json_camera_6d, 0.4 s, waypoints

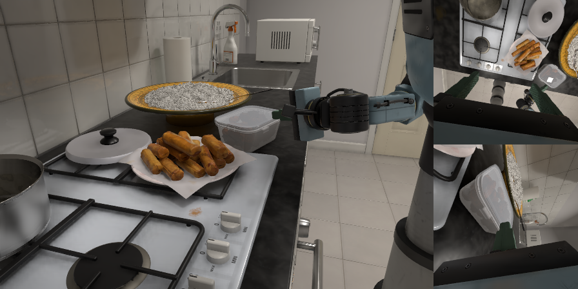R 151 -74 790, -48 -7 87, -15 -98 -16, 0. L -77 -256 428, 1 92 38, 29 -37 88, 110. Camera 322, -1 -92 -38
{"right": {"position": [0.151, -0.074, 0.790], "rotation": [-0.864, 0.208, -0.458, -0.151, -0.976, -0.159], "gripper": 0.000}, "left": {"position": [-0.077, -0.256, 0.428], "rotation": [-0.956, -0.104, 0.275, 0.294, -0.370, 0.881], "gripper": 0.110}}

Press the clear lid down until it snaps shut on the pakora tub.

{"right": {"position": [0.116, -0.094, 0.814], "rotation": [-0.868, 0.201, -0.454, -0.322, -0.924, 0.205], "gripper": 0.000}, "left": {"position": [-0.078, -0.255, 0.429], "rotation": [-0.956, -0.103, 0.275, 0.293, -0.370, 0.882], "gripper": 0.110}}
